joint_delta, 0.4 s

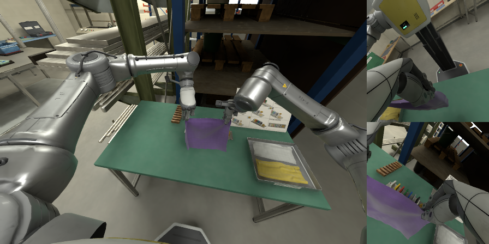R joints 61 45 -39 115 -133 101 -118, 590 -114 326, 0 0 -100, 100 -2 0, 0, tips 17 44 135, 27 53 135, 4 52 136, -11 46 60. L joints 89 41 -77 85 132 -94 -99, 583 86 317, 0 0 -100, 95 33 0, 0, tips 17 -41 134, 24 -49 134, 8 -51 135, -11 -47 60. Torso joints 826. Base. Head 10 44. Camera 139 15 728, 70 13 -70, 18 -98 0

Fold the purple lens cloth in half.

R500500500500500500500501t502521491i495489496m501489494r500499501 Lt502481493i498508496m498509495r500501500 B517373497 E500501
